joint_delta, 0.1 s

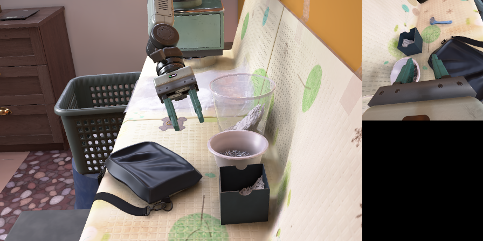R joints 8 78 14 46 55 13 117, 823 2 137, 76 27 -59, 15 -96 -25, 47. Camera 1606 41 534, -89 -6 -45, -4 100 -6

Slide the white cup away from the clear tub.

R510480484511496526513503
